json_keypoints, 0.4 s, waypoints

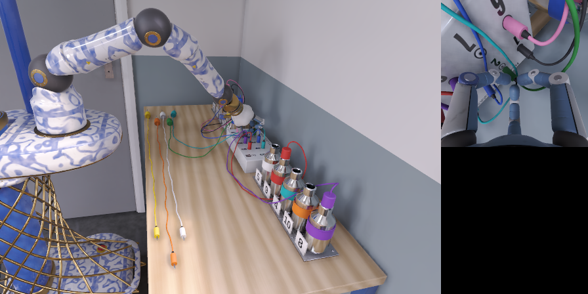R 748 66 94, 67 29 -68, 62 27 73, 12, tips 0 -15 132, 12 7 131, -11 7 132. Base. Camera 319 -914 559, 25 85 -47, 97 -25 6
{"arm": {"points": [667.4, 31.6, 175.6, 738.3, 62.1, 82.3, 758.3, 70.7, 105.9], "thumb": [0.0, -15.2, 132.1], "index": [12.0, 6.6, 131.4], "middle": [-11.4, 6.6, 131.8]}, "base": [0.0, 0.0, 0.000]}

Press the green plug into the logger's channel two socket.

{"arm": {"points": [674.4, 37.7, 193.9, 733.5, 60.1, 89.8, 761.7, 73.3, 116.8], "thumb": [0.0, -18.0, 132.4], "index": [15.7, 9.4, 132.2], "middle": [-15.7, 8.7, 132.4]}, "base": [-0.2, -0.1, -0.001]}
